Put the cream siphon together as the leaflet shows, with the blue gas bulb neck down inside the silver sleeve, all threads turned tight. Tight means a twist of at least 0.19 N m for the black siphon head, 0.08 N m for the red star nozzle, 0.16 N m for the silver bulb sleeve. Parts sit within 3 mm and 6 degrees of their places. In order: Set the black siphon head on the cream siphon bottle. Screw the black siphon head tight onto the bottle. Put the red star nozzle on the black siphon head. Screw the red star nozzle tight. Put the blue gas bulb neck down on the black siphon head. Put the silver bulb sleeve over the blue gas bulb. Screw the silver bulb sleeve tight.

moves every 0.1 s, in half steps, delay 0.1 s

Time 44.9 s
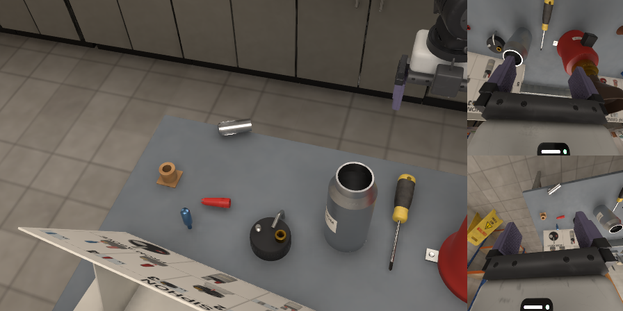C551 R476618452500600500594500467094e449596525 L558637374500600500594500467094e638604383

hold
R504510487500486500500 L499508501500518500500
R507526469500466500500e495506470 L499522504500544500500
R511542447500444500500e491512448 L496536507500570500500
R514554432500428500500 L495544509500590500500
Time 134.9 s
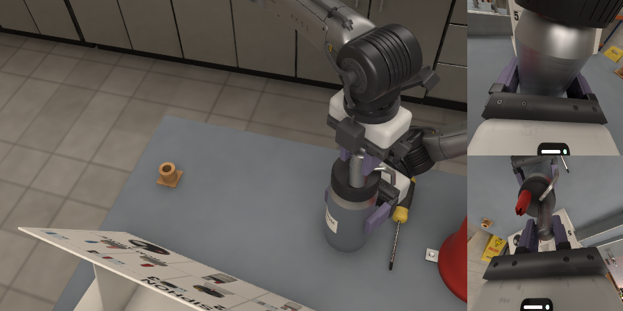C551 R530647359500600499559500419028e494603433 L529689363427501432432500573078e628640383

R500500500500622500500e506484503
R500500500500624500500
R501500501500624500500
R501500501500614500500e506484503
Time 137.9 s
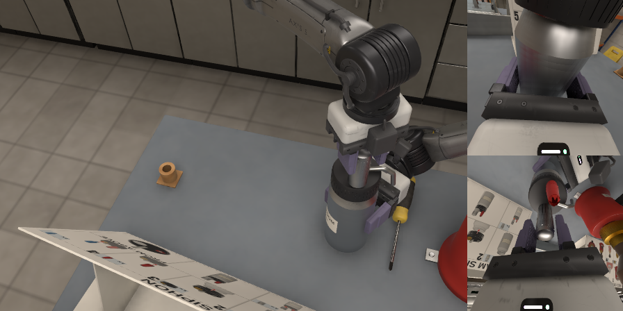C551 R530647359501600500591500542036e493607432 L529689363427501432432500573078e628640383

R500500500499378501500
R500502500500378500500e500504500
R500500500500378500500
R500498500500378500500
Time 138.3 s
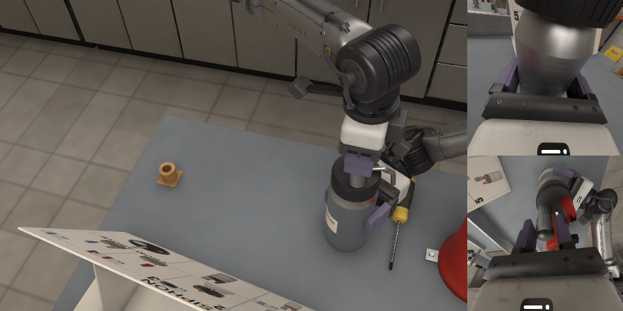C551 R530648359501600500524500597036e493609432 L529689363427501432432500573078e628640383

R500500500500386500481
R500502500500428500500
R500500500500472500500
hold
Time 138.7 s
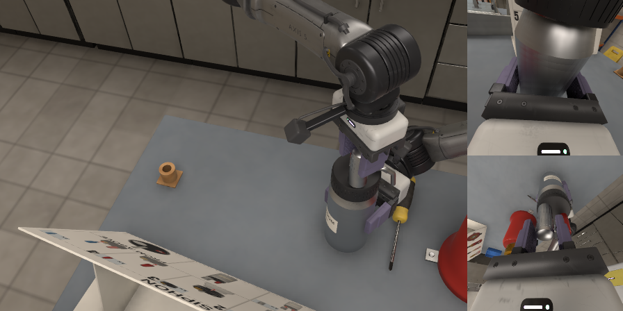C551 R530647359501600500451500587036e493611431 L529689363427501432432500573078e628640383

hold
hold
R500500500500508500500e500490503
R500500500500550500500
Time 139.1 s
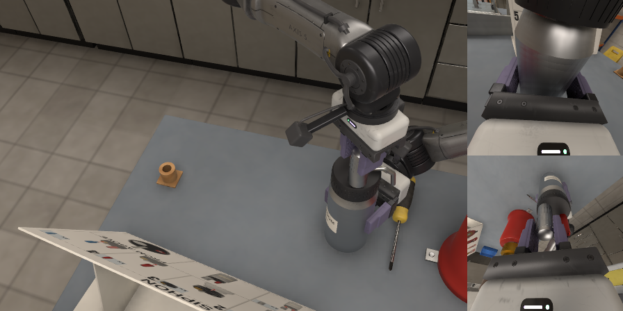C551 R530647359501600500450500586028e493611431 L529689363427501432432500573078e628640383

R500500500500596500500
R500500500500618500500
R500500500500622500500e500492500
R500500500500622500500
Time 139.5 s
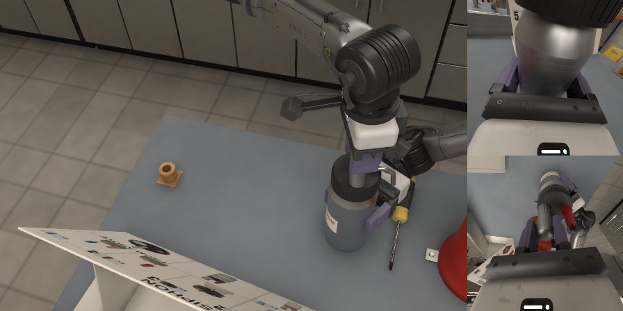C551 R530647359501600500505500600028e493610432 L529689363427501432432500573078e628640383

R500500500500622500500e501486501
R500500500500622500500
R500500500500622500500
R500500500500622500500e503490500
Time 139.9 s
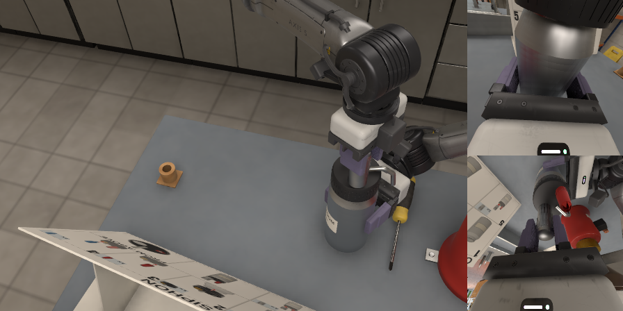C551 R530647359500600500581500559028e493607432 L529689363427501432432500573078e628640383

R500500500500624500500
R500500500500624500500e504484501
R500500500500622500500
R500500500500622500500
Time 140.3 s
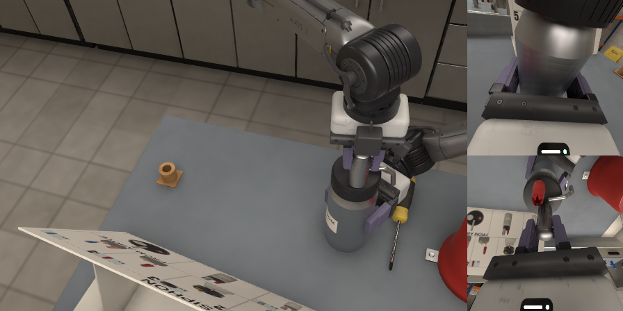C551 R530647359500600499596500474028e493605432 L529689363427501432432500573078e628640383

R500500500500622500500e504486501
R500500500500622500500
R500500500500622500500
R500500500500624500500e506486503
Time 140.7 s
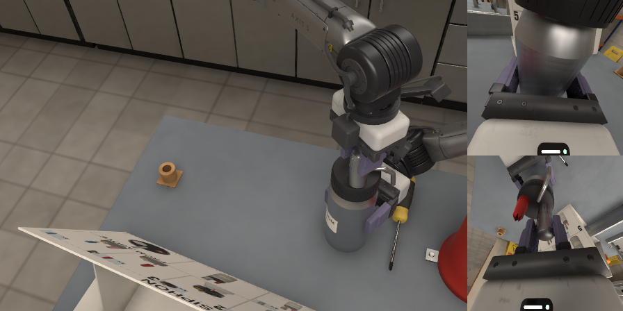C551 R530648359500600500540500408028e494602433 L529689363427501432432500573078e628640383

R500500500500624500500
R500500500500622500500e507480504
R501500501500614500500
R500500500500572500500
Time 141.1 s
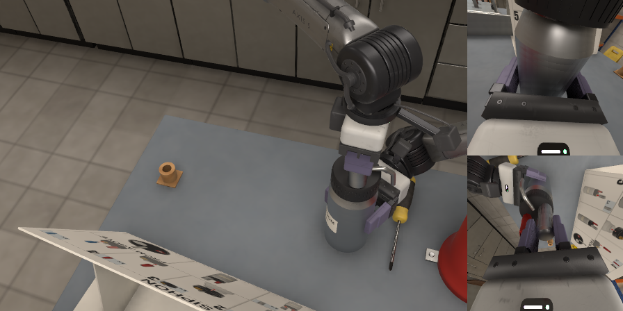C551 R530648359500600500453500412028e495599433 L529689363427501432432500573078e628640383

R500500500500528500500
hold
hold
R500500500500500500510
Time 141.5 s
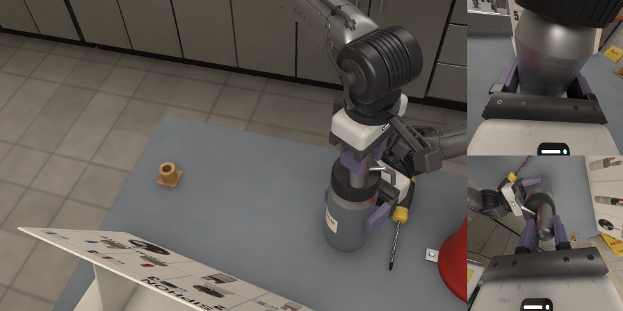C551 R530648359500600500427500432028e496598433 L529689363427501432432500573078e628640383

R500500500500500500508
hold
hold
R500500500500492500500
R500500500500450500500
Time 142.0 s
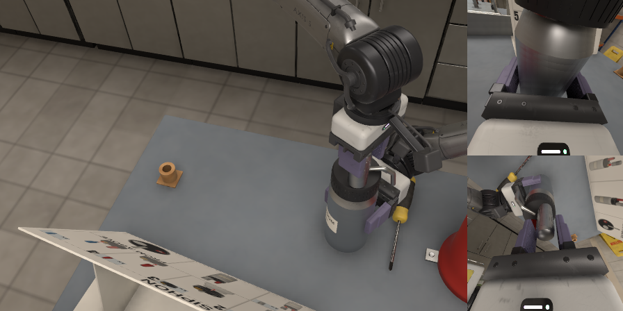C551 R530648359500600500427500431036e496598433 L529689363427501432432500573078e628640383

R500500500500406500500
R500500500500384500500e494512500
R500502500500380500500
R500500500500380500500
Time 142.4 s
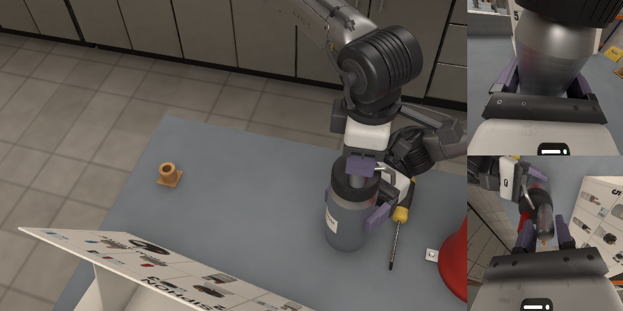C551 R530648359499600500486500401036e495601433 L529689363427501432432500573078e628640383

R500500500500380500500e496510499
R500500500500380500500
R500500500500378500500
R500500500500380500500e497512497
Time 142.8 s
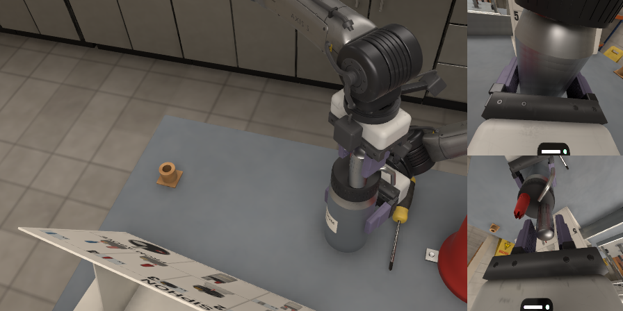C551 R530648359500600499567500426036e494603433 L529689363427501432432500573078e628640383

R500500500500380500500
R500500500500380500500e499506499
R500502500501380501500
R500500500500380500500
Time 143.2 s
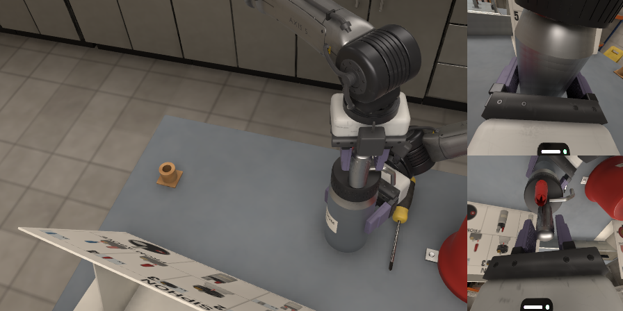C551 R530648359500600499600500505036e493606432 L529689363427501432432500573078e628640383

R500500500500378500500e499508499
R500500500500380500500
R501500499500380500500
R500502500500380500500e500508497
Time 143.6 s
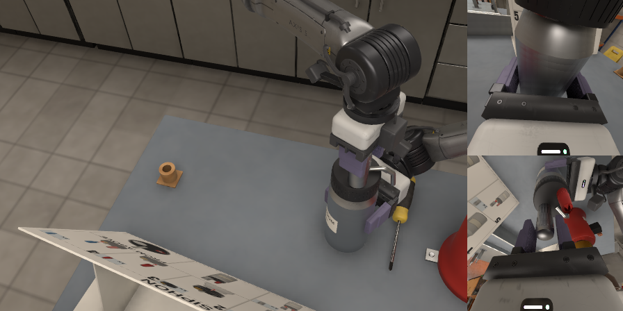C551 R531648359501600500560500580036e493607432 L529689363427501432432500573078e628640383

R500498500500380500500
R500498500500378500500
R500500500500388500474e500506500
R500502500499428501500
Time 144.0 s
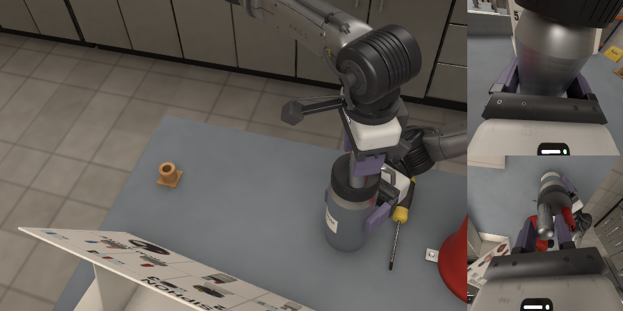C551 R531648359501600501476500597036e493610431 L529689363427501432432500573078e628640383

hold
R500500500500496500500
hold
hold
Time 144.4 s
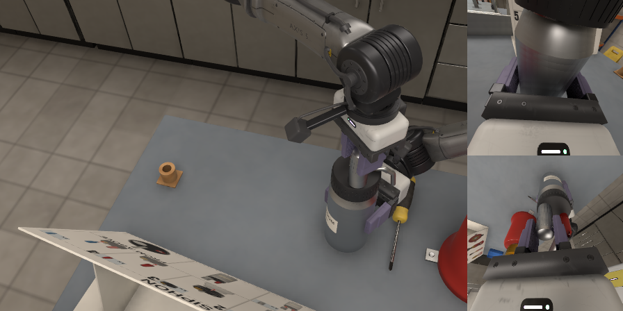C551 R531648359500600500456500590028e493610431 L529689363427501432432500573078e628640383

R500500500500508500500
R500500500500548500500
R500500500500592500500
R500500500500614500500e499490504
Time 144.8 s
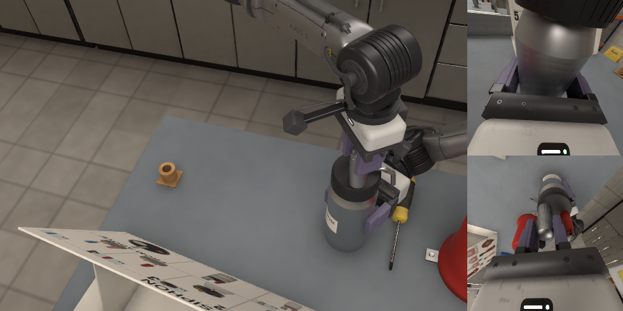C551 R531648359500600500478500598028e493610431 L529689363427501432432500573078e628640383

R500500500500618500500
R500500500500618500500
R500500500500618500500e501490501
R500500500500618500500
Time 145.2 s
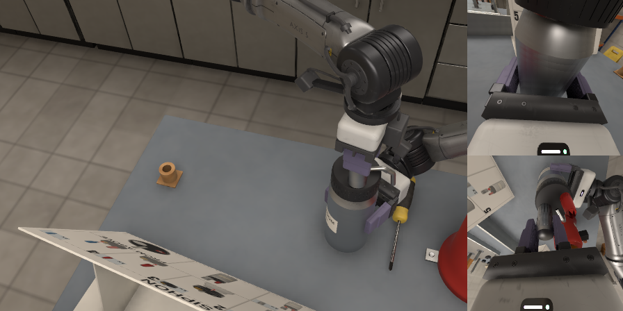C551 R531648359500600500559500580028e493609432 L529689363427501432432500573078e628640383

R500500500500618500500
R500500500500618500500e502488504
R499500501500618500500
R500500500500618500500
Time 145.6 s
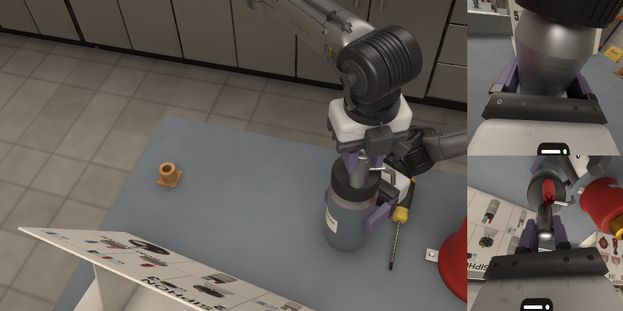C551 R530648359500600500600500507028e493606432 L529689363427501432432500573078e628640383

R500500500500616500500e503486503
R500500500500618500500
R501500501500618500500
R501500501500618500500
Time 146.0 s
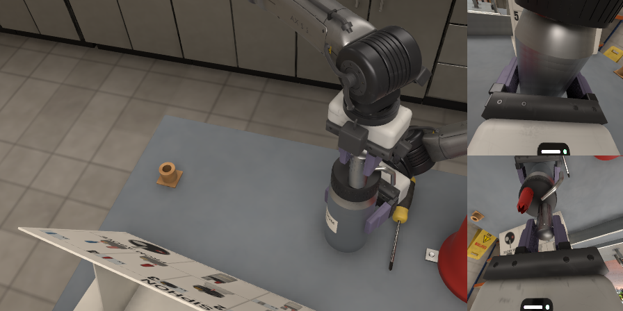C551 R530648359500600500570500429028e494604432 L529689363427501432432500573078e628640383

R501500501500618500500e503486503
R500500500500618500500
R500500500500614500500
R500500500500600500500e504484504
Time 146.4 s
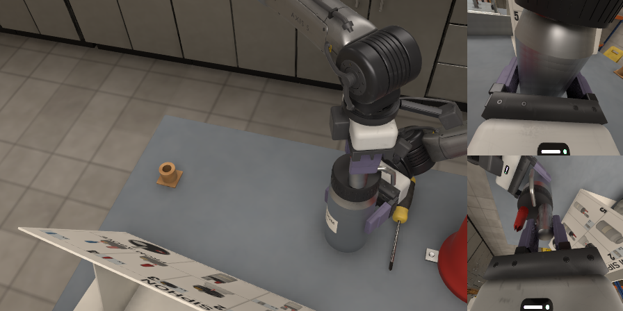C551 R530648359500600500492500400028e494602433 L529689363427501432432500573078e628640383

R500500500500582500500
R500500500500564500500
R500500500500550500500
R499500501501540501500
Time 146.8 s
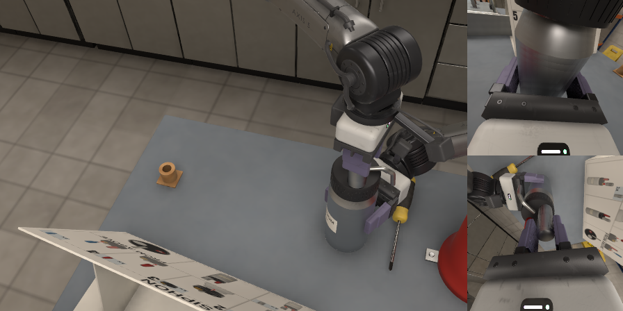C551 R531648359500600500441500419028e495599433 L529689363426502433433500574078e628639383

R499500501501532501500
R500500500500518500500
hold
R500500500500502500500
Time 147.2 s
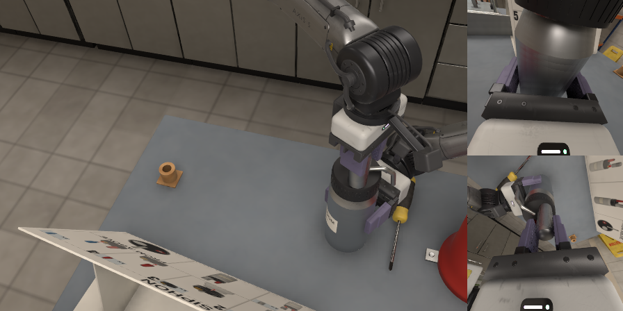C551 R530648359500600500428500431028e495599433 L529689363426501433433500574078e628640383

hold
R500500500500502500510 L500500500500498500516
hold
hold
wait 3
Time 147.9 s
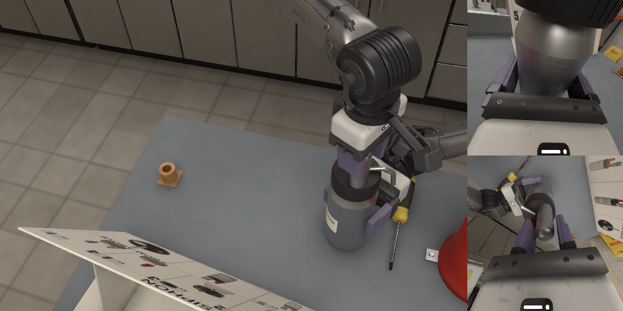C551 R530648359500600500427500431038e495599433 L529689363427501432432500573088e628640383

hold
hold
R500482500 L513498512
R500462503 L528494526
R502446510 L544492538
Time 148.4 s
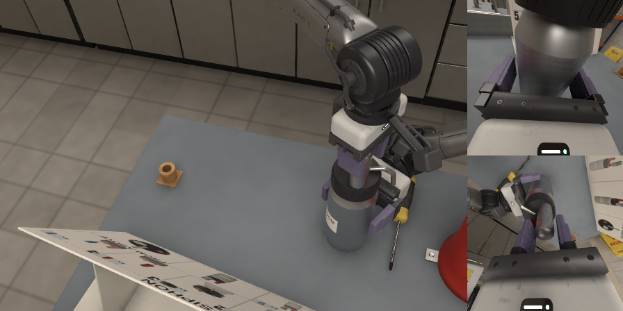C551 R530647359500600500427500431038e496598433 L530689364427501432432500573094e629640383

R502444521500500500522e495464517 L550490543
R501444537e484458526 L551490548e545504496
R500448547 L548490548e542504496
R500458547 L545492542
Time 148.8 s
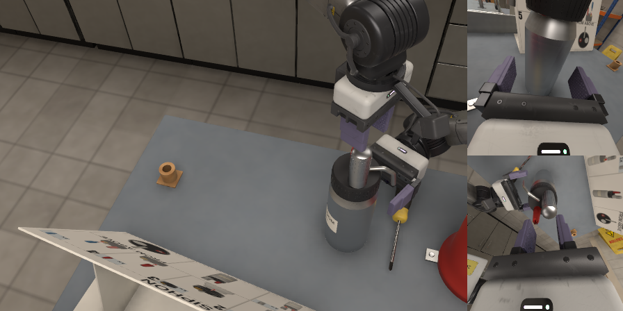C551 R531635364500600500427500431041e494591437 L540687373427502432432500573094e637639382

R501468540 L535492533
R501480523 L519496518
R500492508 L506498505
L500500500
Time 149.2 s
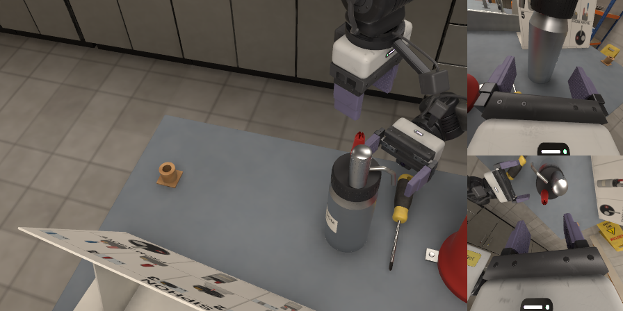C551 R531628372500600500427500431060e490586442 L548685380427502432432500573094e642639381

hold
hold
hold
hold
